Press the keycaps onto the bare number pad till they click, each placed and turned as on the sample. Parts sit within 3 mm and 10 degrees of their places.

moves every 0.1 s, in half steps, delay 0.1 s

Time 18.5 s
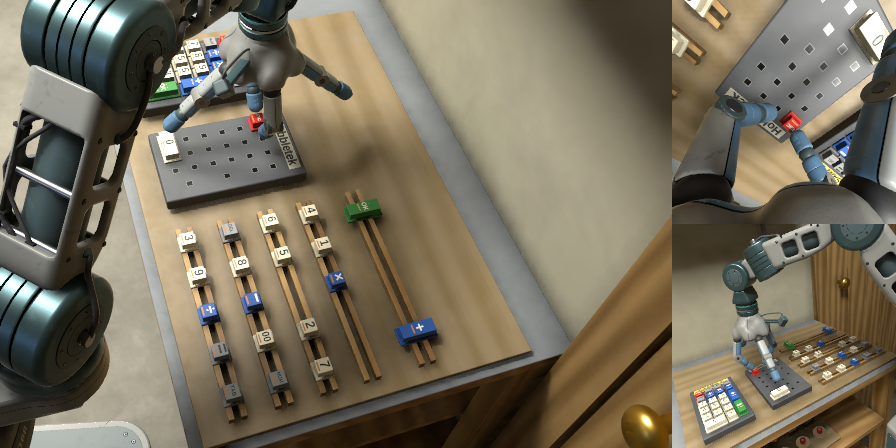C555 R493701431500600500466500594029t500476657i624500639m500524657r377500639e462615370

R502520496
R498524499
R499526497m500503502
hold
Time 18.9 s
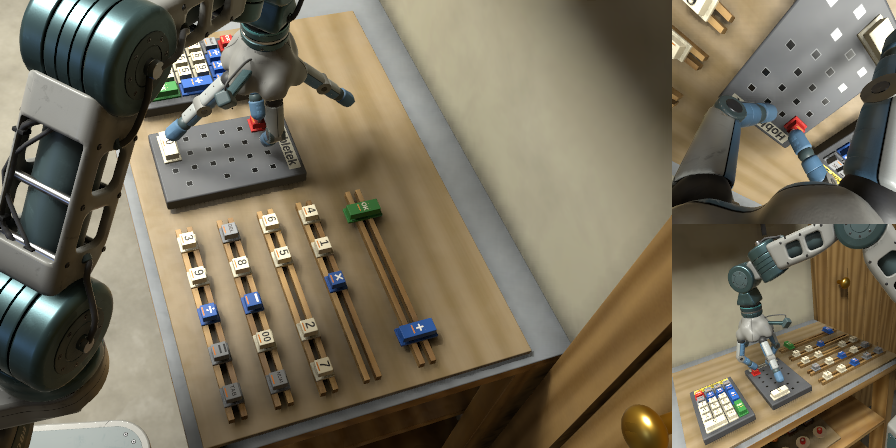C555 R493703431500600502466498594026t500476657i624500639m500520654r376500638e463614368

R501510494m500507505
R501488494
R500480485m500508505
R501484472m500504503
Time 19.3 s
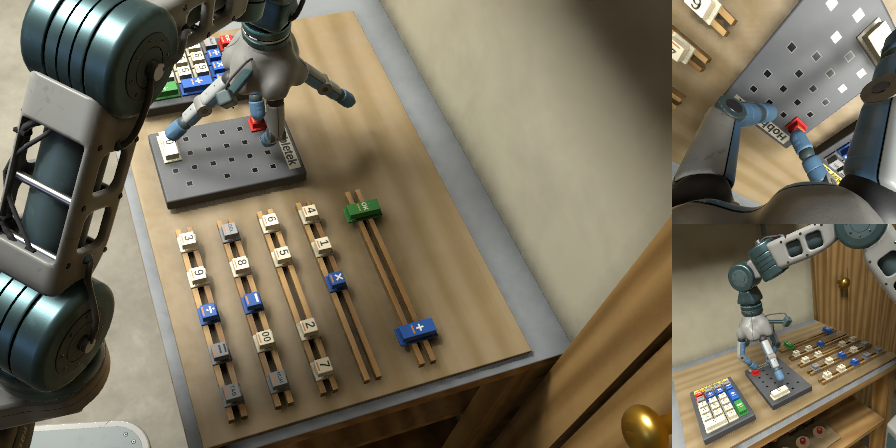C555 R494701430500600501466499594031t500476657i624500639m500525658r376500638e463614368

R506492443m500499499
R509496416
R510498399m500497498
R510498395
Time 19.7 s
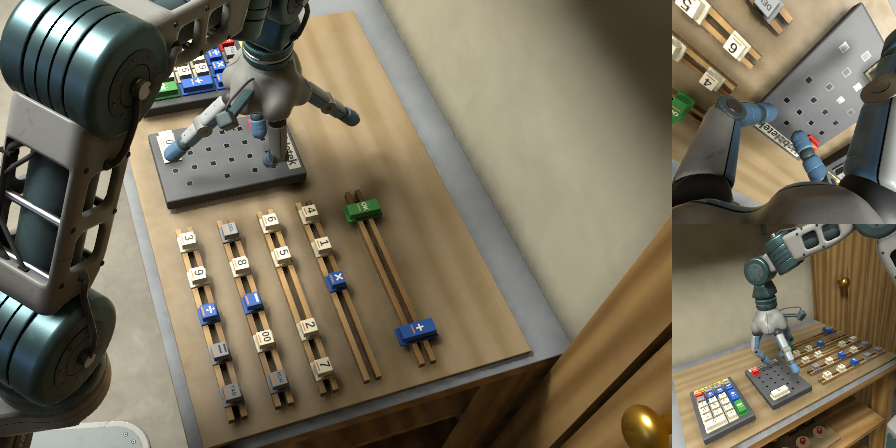C555 R495700416500600500466500594031t500476657i624500639m500525658r376500638e462610359

R510500395
R510500395
R510500395
R510500395
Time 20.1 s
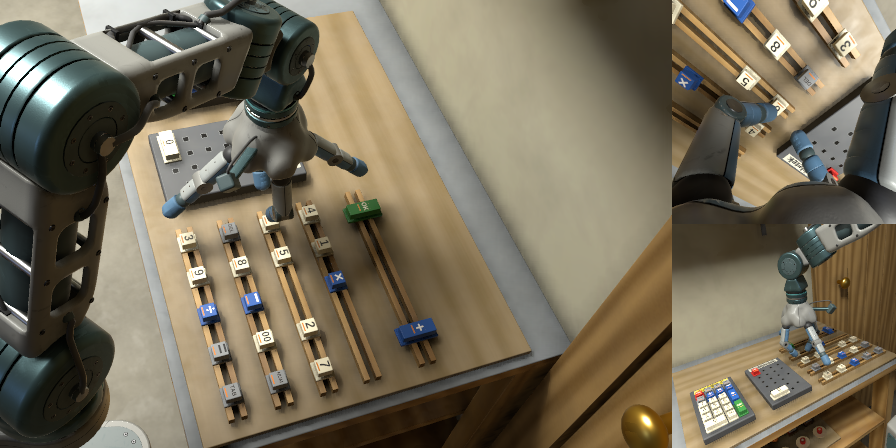C555 R498700394501600501466500594030t500476657i624500639m500525657r376500638e459606342

R510500395
R510500395
R510500395e482494428
R510500395
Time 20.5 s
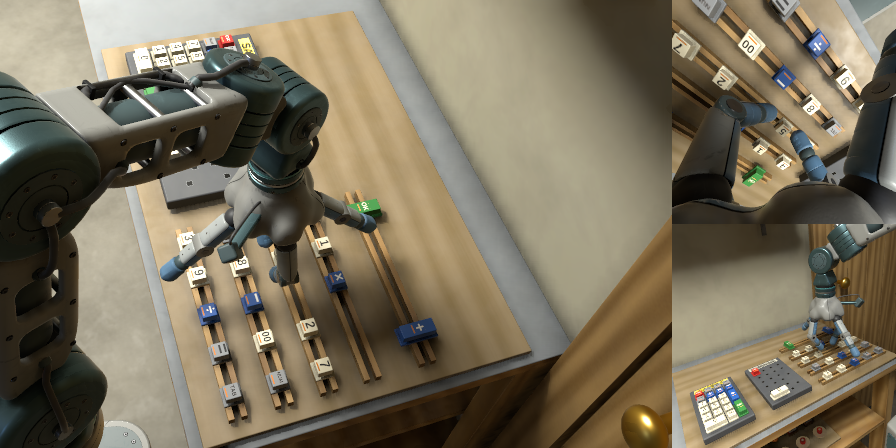C555 R500700372500600501466500594030t500476657i624500639m500525657r376500638e455603327

R510498395
R509500397
R509506406
R507514420
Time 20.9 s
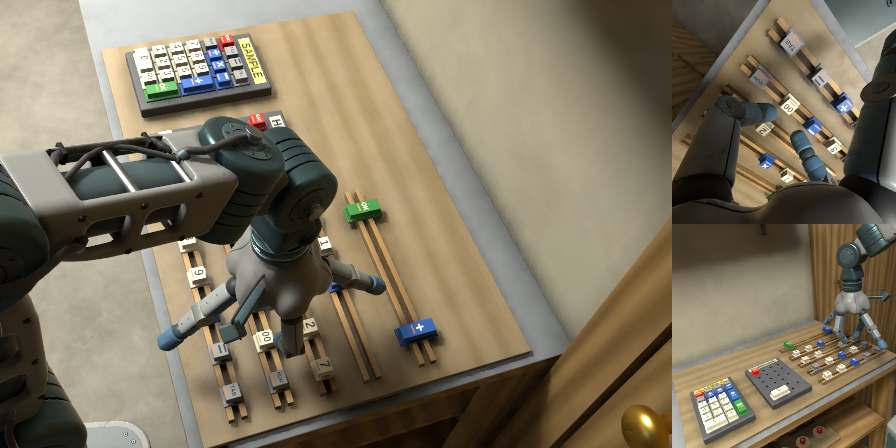C555 R502700350500600501466500594030t500476657i624500639m500525657r376500638e451602313

R506518443
R503516464
R503510479
hold
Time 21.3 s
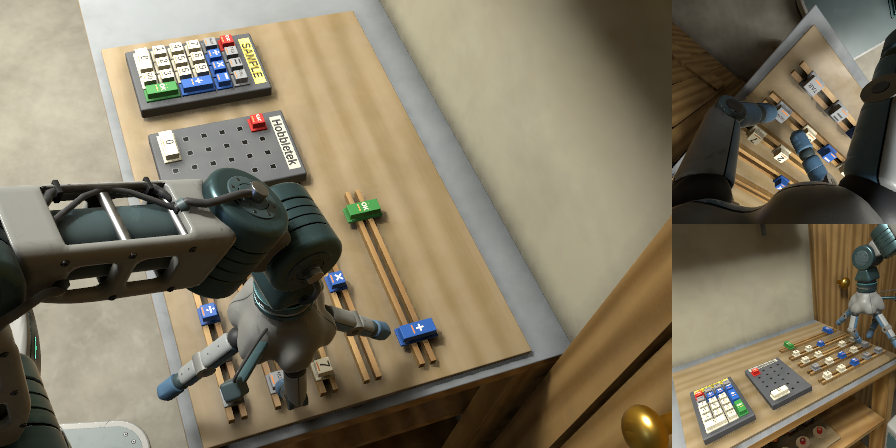C555 R503703339500600500466500594030t500476657i624500639m500525657r376500638e449602308

hold
R499500502
hold
R500502500t500505500m500495500
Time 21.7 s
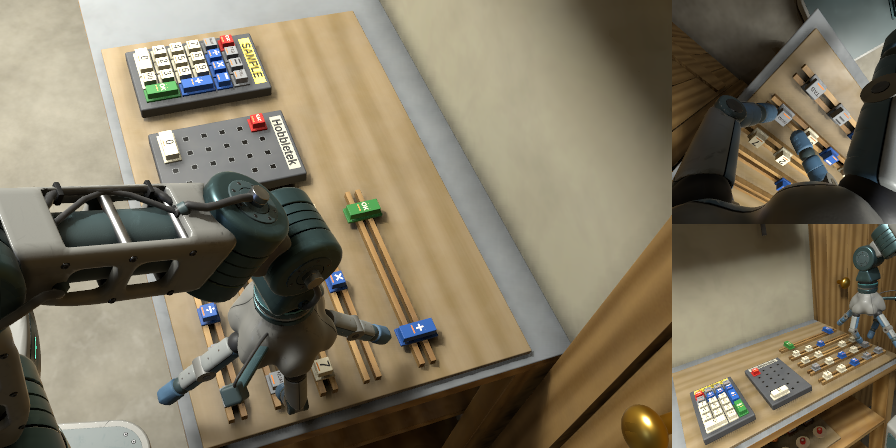C555 R503703339500600500466500594030t500476657i624500639m500525657r376500638e449602308

R501512498
R501520498t500505500m500495500
R501520498t500505500m500495500
R500514500t500501500m500499500
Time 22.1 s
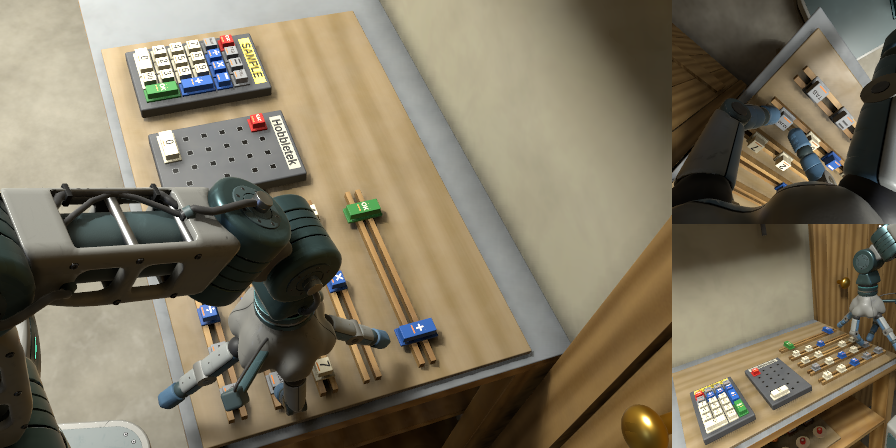C555 R504706338500600500466500594020t500481657i624500639m500520657r376500638e450602308

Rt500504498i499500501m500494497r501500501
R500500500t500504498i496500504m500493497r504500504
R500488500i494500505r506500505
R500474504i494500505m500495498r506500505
